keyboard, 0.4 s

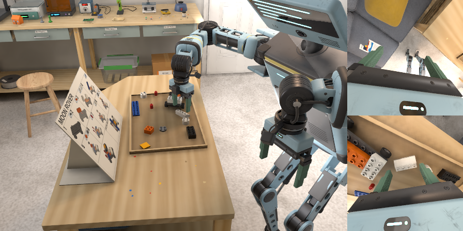R 23 749 1257, 0 100 0, 68 0 -74, 74. L 257 547 613, 0 100 0, -47 0 88, 110. Camera 1628, -1 54 84, 100 2 0

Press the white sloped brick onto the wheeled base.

R> f2
